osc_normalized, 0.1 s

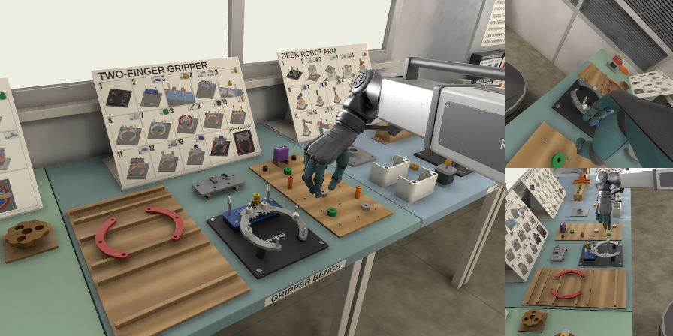R 609 -100 86, 0 2 -100, -5 100 2, 31, tips 15 24 122, 24 71 123, 6 71 123, -8 31 78, -18 32 70. Base. Camera 83 401 510, 75 -45 -48, -49 -87 5

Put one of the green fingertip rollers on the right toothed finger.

[0.005, -0.072, -0.075, -0.002, -0.007, 0.078, 0.32, 0.000, 0.000, 0.000, 0.000, 0.000, 0.000, 0.000, 0.000, 0.000, 0.000, 0.000, 0.000, 0.000, 0.000, 0.000, 0.000, 0.000, 0.000]
